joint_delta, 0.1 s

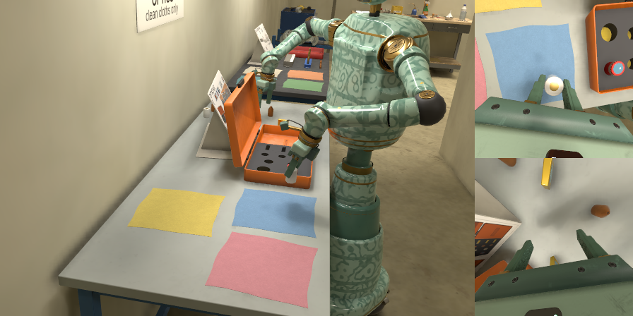R joints 84 95 -114 117 -128 69 -125, 282 -479 100, 4 -3 -100, -71 -70 -1, 86. L joints 46 72 -63 111 92 -68 12, 422 332 126, 24 -24 -94, -69 -73 1, 33. Torso joints 431. Base. Camera 901 1540 726, -22 -89 -40, -97 22 5

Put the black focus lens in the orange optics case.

R495495515421539482463500 L500500500501500500500467 B500500500
